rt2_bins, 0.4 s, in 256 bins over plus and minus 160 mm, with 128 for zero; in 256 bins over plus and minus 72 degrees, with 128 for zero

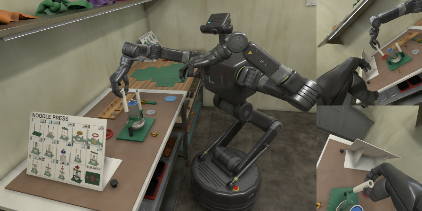R 661 -61 280, 0 2 -100, 97 25 0, 12, tips 16 31 124, 24 59 126, 6 58 125, -10 43 56, -22 42 51. L 440 236 384, 22 -20 -95, -71 64 -30, 66, tips 15 -6 124, 24 -87 125, 7 -88 125, -10 -41 66, -21 -39 60. Base. Camera 922 914 736, -37 -80 -48, -88 47 -10

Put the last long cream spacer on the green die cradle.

0 128 128 80 128 128 128 254 128 128 128 128 128 128 128 128 128 128 128 128 128 128 128 128 128 128 128 128 128 79 128 128 128 128 128 128 128 128 128 128 128 128 128 128 128 128 128 128
